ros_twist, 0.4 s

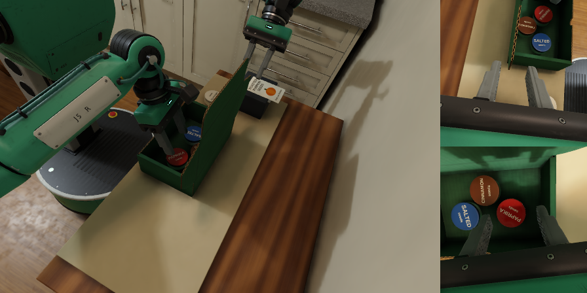R 566 -161 125, 33 2 -94, 10 -100 1, 60. L 646 80 201, -1 -68 -73, -100 1 0, 34. Base. Camera 759 -458 578, -17 58 -80, 89 43 13

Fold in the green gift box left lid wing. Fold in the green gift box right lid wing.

right_twist: {linear: {x: 0.053, y: -0.126, z: 0.188}, angular: {x: -0.06, y: 0.08, z: 1.23}}
right_gripper: {position: 0.044}
left_twist: {linear: {x: 0.000, y: -0.001, z: 0.000}, angular: {x: 0.00, y: 0.00, z: 0.00}}
left_gripper: {position: 0.034}
cmd_vel: {linear: {x: 0.000, y: 0.000}, angular: {z: 0.000}}
